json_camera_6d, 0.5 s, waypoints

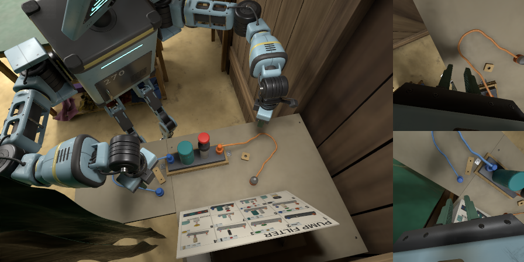R -155 155 693, 5 49 87, 55 -74 38, 28. L 263 -41 892, 7 48 88, -38 83 -42, 28. Base. Camera 889, -6 -48 -87
{"right": {"position": [-0.155, 0.155, 0.693], "rotation": [-0.833, -0.459, 0.309, 0.551, -0.741, 0.383], "gripper": 0.028}, "left": {"position": [0.263, -0.041, 0.892], "rotation": [0.924, 0.303, -0.234, -0.377, 0.826, -0.420], "gripper": 0.028}, "base": [0.000, 0.000, 0.000]}

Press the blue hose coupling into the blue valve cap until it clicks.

{"done": true}
